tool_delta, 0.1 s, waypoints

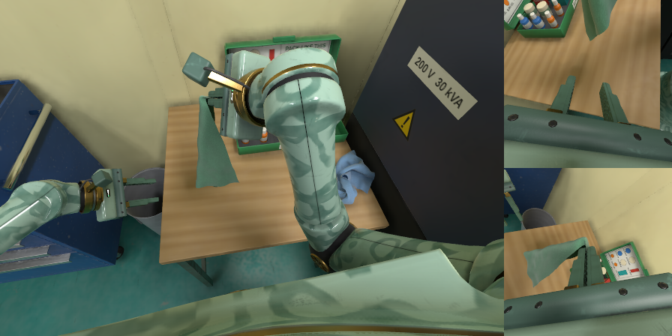R -63 266 324, -54 54 65, 11 -72 68, 2. L -261 528 282, 65 62 43, 21 40 -89, 39. Base. Head -11 56. Camera 687, 0 83 56, 100 0 0

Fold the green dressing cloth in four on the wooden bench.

R500510511495497518502 L508507500508503483500 B500500500 E505499
